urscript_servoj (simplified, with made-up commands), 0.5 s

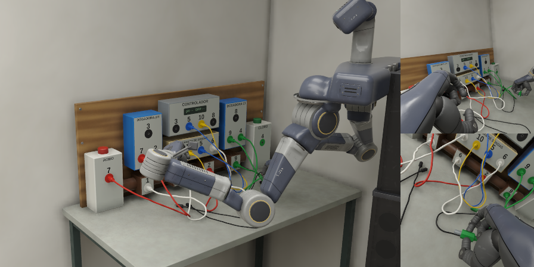R joints 77 36 -128 125 -8 -83 78, 362 -122 97, 6 12 -99, 97 -25 3, 2, tips 18 35 106, 18 60 108, 6 46 62, -10 43 55, -22 42 51. L joints 59 43 -17 72 100 -115 -38, 423 330 295, -8 -75 -66, -64 55 -54, 13, tips 17 -27 106, 17 -67 107, 6 -43 74, -10 -40 66, -22 -39 60. Torso joints 644. Base. Camera -388 1478 769, 54 -80 -26, -83 -56 1
right: servoj([1.3523, 0.6369, -2.2416, 2.1878, -0.1364, -1.4530, 1.3659])
right: rq_move(249)
right: set_thumb([0.018, 0.035, 0.106])
right: set_index([0.018, 0.060, 0.108])
right: set_middle([0.006, 0.046, 0.062])
right: set_ring([-0.010, 0.043, 0.055])
right: set_little([-0.022, 0.042, 0.051])
left: servoj([1.0350, 0.7444, -0.3017, 1.2520, 1.7415, -2.0052, -0.6687])
left: rq_move(221)
left: set_thumb([0.017, -0.027, 0.106])
left: set_index([0.017, -0.067, 0.107])
left: set_middle([0.006, -0.043, 0.074])
left: set_ring([-0.010, -0.040, 0.066])
left: set_little([-0.022, -0.039, 0.060])
set_torso([0.644])
set_base([0.000, 0.000, 0.0000])

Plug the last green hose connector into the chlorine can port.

right: servoj([1.3956, 0.5462, -1.6981, 2.1221, 0.1031, -1.6808, 1.3375])
right: rq_move(255)
right: set_thumb([0.020, 0.052, 0.095])
right: set_index([0.022, 0.041, 0.097])
right: set_middle([0.006, 0.046, 0.061])
right: set_ring([-0.010, 0.044, 0.054])
right: set_little([-0.022, 0.042, 0.050])
left: set_thumb([0.016, -0.028, 0.106])
left: set_ring([-0.010, -0.040, 0.065])
left: set_little([-0.021, -0.039, 0.060])
set_base([0.000, 0.000, -0.0002])
